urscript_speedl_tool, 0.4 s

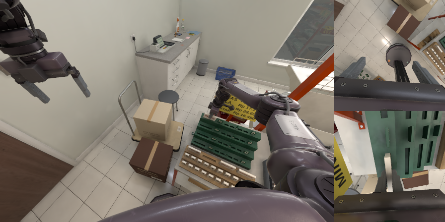R 326 644 528, -6 100 3, -46 0 -89, 11. L -321 231 273, 0 100 0, 97 0 24, 110. Base. Head -14 48. Camera 827, 0 74 67, 100 0 0

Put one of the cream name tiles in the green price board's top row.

speedl(in_tool([-0.008, -0.001, 0.018, 0.00, 0.13, 0.00]), a=5) # right
rq_move(255) # right
speedl(in_tool([0.001, -0.002, 0.001, 0.00, 0.00, 0.00]), a=5) # left
rq_move(0) # left
set_base([0.000, 0.000, 0.002])
set_head([0.00, 0.00])
